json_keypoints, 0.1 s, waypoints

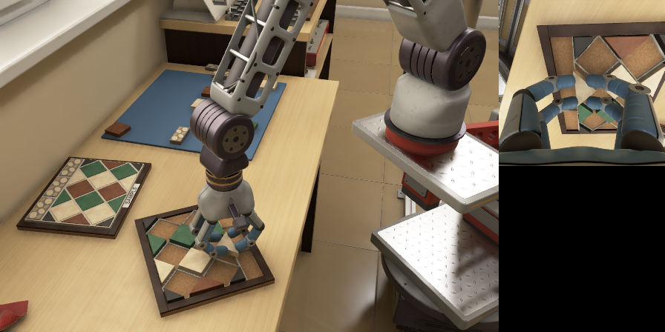R 833 70 35, 0 0 -100, 99 -12 0, 13, tips 18 -16 131, 18 13 130, -18 13 130, -18 -14 131. Base. Camera 1085 645 670, -37 -72 -59, -89 46 0
{"arm": {"points": [833.0, 69.4, 154.8, 816.2, 71.6, 34.9, 848.9, 67.7, 34.8], "thumb": [18.4, -15.6, 130.6], "index": [18.4, 13.4, 130.5], "middle": [-18.4, 13.4, 130.1], "ring": [-18.4, -13.9, 130.8]}, "base": [0.0, 0.0, 0.000]}

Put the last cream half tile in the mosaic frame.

{"arm": {"points": [833.6, 70.4, 148.8, 822.9, 71.4, 28.9, 842.7, 68.8, 28.8], "thumb": [18.4, -13.2, 130.1], "index": [18.4, 8.5, 127.9], "middle": [-18.4, 7.7, 126.7], "ring": [-18.4, -8.5, 128.2]}, "base": [0.0, -0.1, 0.000]}
